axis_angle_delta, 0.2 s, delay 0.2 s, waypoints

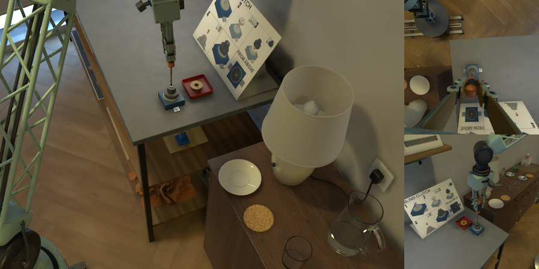R 643 566 250, 6 -3 -100, 18 98 -2, 32. Camera 251 -539 1266, 27 56 -78, 92 -39 4

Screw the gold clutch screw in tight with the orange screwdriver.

position: 0.2 0.2 -0.3; rotation: 0.03 0.00 -1.00 37.4; gripper: 0.0
